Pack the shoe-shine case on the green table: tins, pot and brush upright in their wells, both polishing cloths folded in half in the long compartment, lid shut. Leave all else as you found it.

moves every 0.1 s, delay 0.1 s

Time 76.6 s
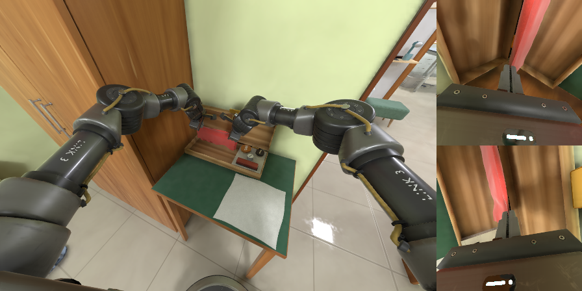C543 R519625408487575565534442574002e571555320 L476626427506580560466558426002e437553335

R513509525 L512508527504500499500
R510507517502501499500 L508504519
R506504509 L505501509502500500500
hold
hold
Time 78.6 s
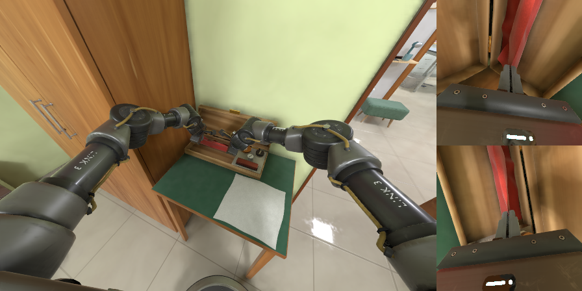C543 R516647401485578561535447577002e569568320 L474647421504583556464554424002e437565336

R486522470490500504500 L485522471490500505500
R488519473491500504500 L487519474491500505500
R493511483 L492512483
R498504493
hold
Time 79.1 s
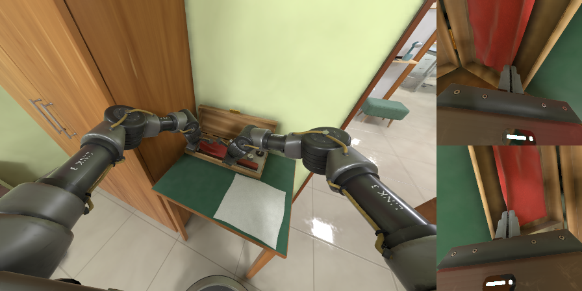C543 R511655390481583552538458582002e570573320 L469655410499589546461542418002e433567336

hold
R500500500499500500516 L499500500499499500516
hold
hold
L501500499
L501499499
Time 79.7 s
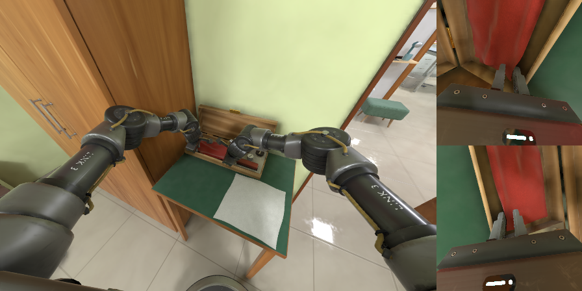C543 R511655390480584551538459583018e570573320 L468656410499589545462541417018e434567336

R498488496e502488501 L499488496
R496472492e504477502 L497472491
R494458488498500501500 L494458487498500501500
R492452484496500503504 L493452483495500503504
R504463476495500503500 L505463476494501502500
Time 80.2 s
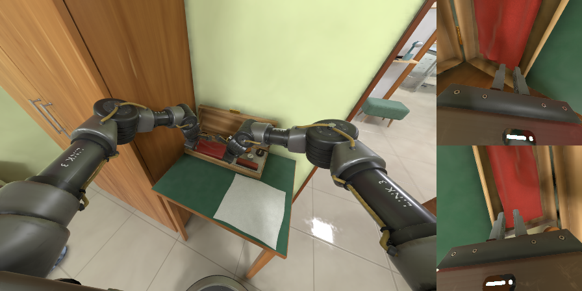C543 R509647387480584550538460583018e571566320 L467647407498590544462541417018e429560335

R522481465496500502507 L523481466494502500504e501480498
R536496458496501501500 L536496458495502498500e505489499
R539499455497501501504 L540499455496502497504
R539499454e548492487 L540499454496502496500
R537499454498500501504 L538499454495502496504
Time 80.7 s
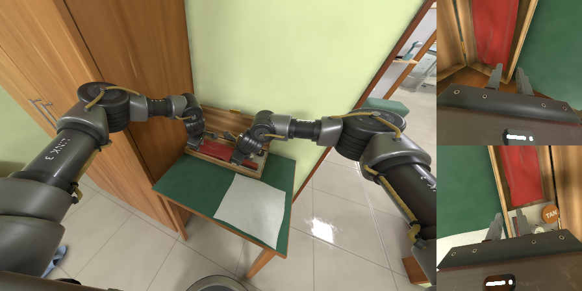C543 R517637374478586545540466585029e589559318 L475637393499593538460534415030e429551335

R537500454497500501500 L538499455495502496500
R538500455497501501504 L539499455495503497503
R539500455497501500500 L539499456496503497500
R538500455497500500503 L538499456496502497503e521499500
R535504454496500501500 L536503456495502497500e524500499
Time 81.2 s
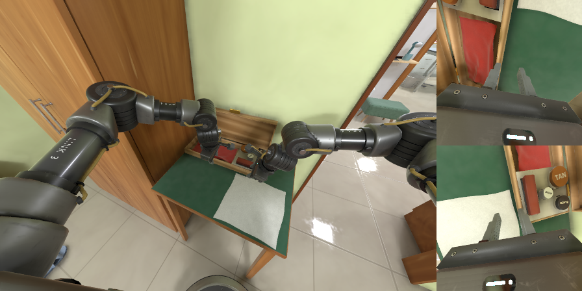C543 R537636350477587543542469585037e611557309 L496636369507595531459531414037e436550335

R533509455495501502500 L534508456493502498500
R530517456491501504500e537509472 L530516457490501501500
R526523457487500506500 L526522458486500505500
R522529458483500508500 L522528458483500507500e543509494
R520531459482500508500 L519531459483501508500e541512493
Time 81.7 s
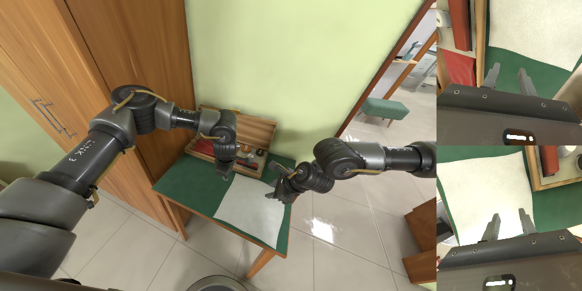C543 R553641329473590533543481588040e630560297 L512642348508598517457519412040e450554335

R514523470487500506500 L513522471487500506500
L507512484
R500503496
hold
hold
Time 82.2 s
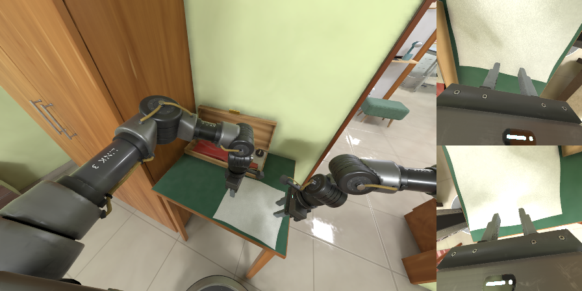C543 R558651317466592517544500590040e638567288 L518651336500600500456500410040e462558333

hold
hold
R501500500
hold
hold
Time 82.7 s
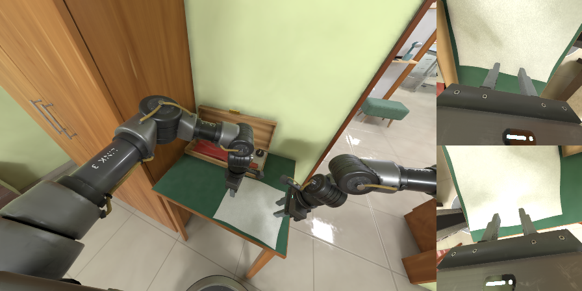C543 R559651317466592517544500590040e638567288 L518651337500600500456500410040e462558333

hold
R499511502500499500500 L501512500
R498521503 L501524501
R498526503 L501529501
R499522502 L501525501
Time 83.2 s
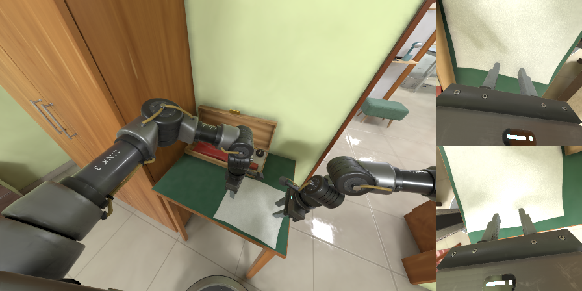C543 R558655317466592517543500590040e638570288 L518655337500600500457500410040e463561333

R499514501 L501515499
R500506500500500500491 L500507499500500500491
R500503500 L499504500500500500500
R501503500500500500490 L499504500500500500490
R502503500500500500490 L499504500500500500490
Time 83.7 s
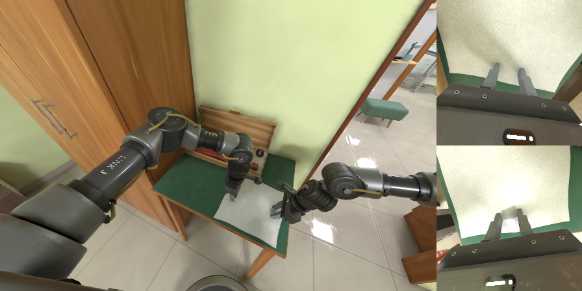C543 R558661318466592517543500590032e637574289 L519661337500600500457500410033e464566333

R502503499500500500490 L498504501500500500490
R502503499499500500490 L498504502500500500490
R502503499
R502503499499500500494 L498504502500500500493
R502503499499500499494 L498504502500500500493
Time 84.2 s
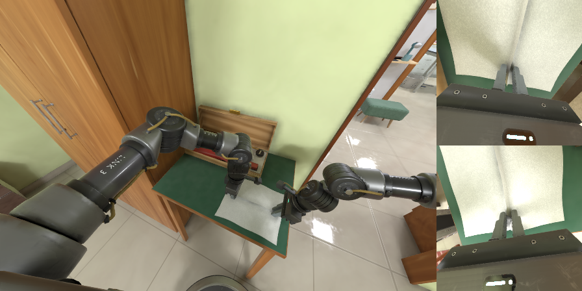C543 R558660318465592517543500590012e638574288 L518661337500600500457500410014e464566333

L498504501500500500495
hold
hold
hold
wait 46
R503485501502500498500 L499485503502500500500
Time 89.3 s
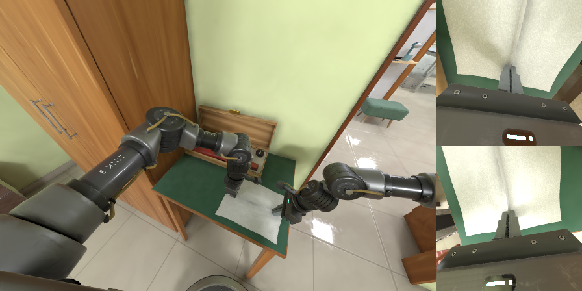C543 R559660318465592517543500590004e638574288 L518661337501600500457501410002e463566333

R503467503505500497500 L499465504505500499500
R501452506507500497495 L499450506507500498500e492458501
R498451507507500496500e496463507 L496449507508500498500e493450498
R492452514507500496500e488461514 L491450514508499498500e488451497
R485456522507500496500e480462520 L484454522508499498500e480459498
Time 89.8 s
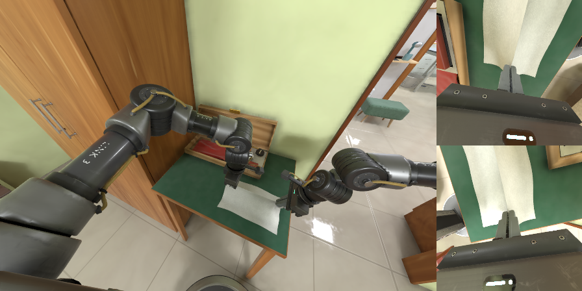C543 R559642320469592525543490590002e638563288 L517642340503599510457510410002e460552333

R477462529507499496500 L476461530508499498500
R470468532507499496500 L469468533508499499500
R462477534506500497500 L461477534507499499500
R456484535504500498500 L455484535505499500500
R452490536503500498500 L451491536503499500500
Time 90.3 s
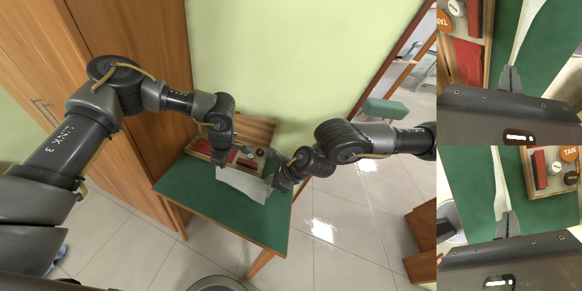C543 R545626334474590535542478588002e624549300 L503626354506597522459522412002e446537332

R450494536503500498500e447492529 L450494536503499500500e457496499
R450496535503500499500e447494525 L450496535503500500500e459496497
R450496534503500499500 L450495534504500501500
R452496534503500499500 L451495534
R453496535503500499500 L452495535503499500500
